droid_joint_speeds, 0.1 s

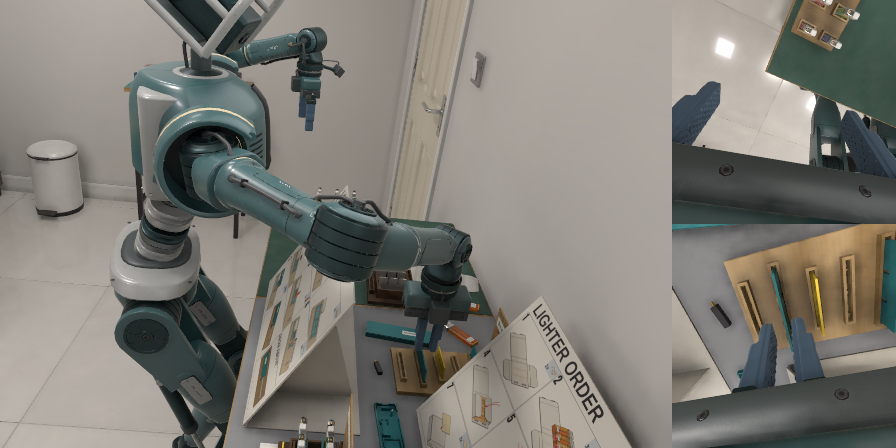R joints 99 62 -119 104 -91 69 -38, 435 -328 77, 0 0 -100, 98 -20 0, 15. L joints 108 89 -83 128 -74 109 -138, 298 366 281, 0 0 -100, 0 -100 0, 110. Torso joints 403. Base. Camera 49 -1046 708, 23 86 -46, 97 -20 11

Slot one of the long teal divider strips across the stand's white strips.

[-0.10, -0.05, -0.01, -0.05, -0.04, -0.09, 0.02, 0.86, 0.00, 0.00, 0.00, 0.00, 0.00, 0.00, 0.00, 0.00, 0.000, 0.000, 0.000, 0.00]
